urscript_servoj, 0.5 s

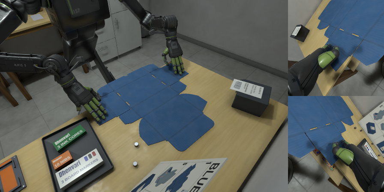R joints 43 64 -66 117 47 -61 41, 412 -256 790, -17 -6 -98, 95 26 -18, 46, tips 52 87 76, 27 144 97, 5 154 102, -18 146 97, -18 39 54. L joints 17 34 -15 106 40 -83 -2, 454 256 786, -16 8 -98, -89 41 18, 48, tips 52 -88 75, 27 -142 98, 4 -158 96, -18 -144 99, -18 -39 54. Torso joints 401. Base. Camera 965 -391 1327, -55 47 -70, 68 73 -5
servoj([0.7539, 1.1228, -1.1538, 2.0404, 0.8153, -1.0588, 0.7072]) # right
rq_move(132) # right
set_thumb([0.052, 0.087, 0.076]) # right
set_index([0.027, 0.144, 0.097]) # right
set_middle([0.005, 0.154, 0.102]) # right
set_ring([-0.018, 0.146, 0.097]) # right
set_little([-0.018, 0.039, 0.054]) # right
servoj([0.2913, 0.5975, -0.2654, 1.8428, 0.7023, -1.4563, -0.0363]) # left
rq_move(129) # left
set_thumb([0.052, -0.088, 0.075]) # left
set_index([0.027, -0.142, 0.098]) # left
set_middle([0.004, -0.158, 0.096]) # left
set_ring([-0.018, -0.144, 0.099]) # left
set_little([-0.018, -0.039, 0.054]) # left
set_torso([0.401])
set_base([0.000, 0.000, 0.0000])

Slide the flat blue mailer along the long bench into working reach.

servoj([0.7526, 1.1265, -1.1579, 2.0469, 0.8350, -1.0776, 0.7032]) # right
rq_move(133) # right
set_index([0.027, 0.143, 0.097]) # right
set_middle([0.004, 0.152, 0.103]) # right
set_ring([-0.018, 0.147, 0.095]) # right
servoj([0.2763, 0.6048, -0.2639, 1.8600, 0.7053, -1.4719, -0.0257]) # left
rq_move(122) # left
set_thumb([0.053, -0.088, 0.074]) # left
set_index([0.027, -0.147, 0.092]) # left
set_middle([0.005, -0.162, 0.089]) # left
set_ring([-0.019, -0.148, 0.092]) # left
